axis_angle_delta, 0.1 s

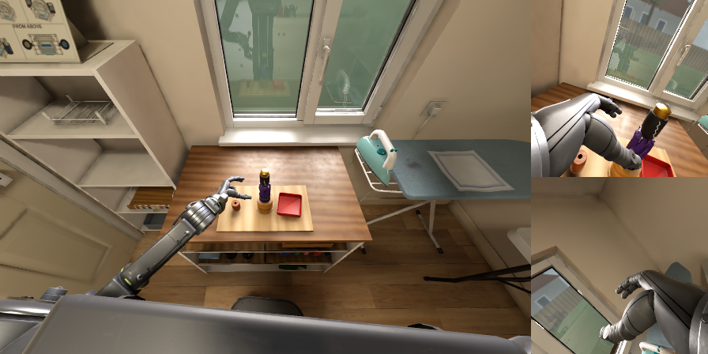R 422 -381 735, 96 27 -7, 27 -96 4, 56, tips 13 5 105, 20 74 106, 5 73 105, -8 34 56, -18 32 50. L 485 110 228, 40 -76 -50, -88 -47 0, 70, tips 13 1 105, 20 -80 106, 5 -83 105, -8 -34 56, -18 -33 50. Base. Head 5 52. Camera 126 5 762, 61 5 -79, 8 -100 0

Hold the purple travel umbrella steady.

right position: 2.4 4.0 -4.8; rotation: -0.55 0.55 0.63 11.9; gripper: 4.5; thumb: 0.0 1.1 0.0; index: 0.0 -0.7 0.0; middle: 0.0 -0.5 0.0; ring: 0.0 0.0 -0.1; little: 0.0 0.0 -0.1
left position: 0.3 -0.1 -0.2; rotation: -0.69 -0.01 0.72 0.7; gripper: 6.2; thumb: 0.0 -0.8 0.1; index: 0.0 0.4 0.1; middle: 0.0 0.5 0.0; ring: 0.0 -0.1 -0.1; little: 0.0 0.0 -0.1
base: 0.0 0.0 0.0
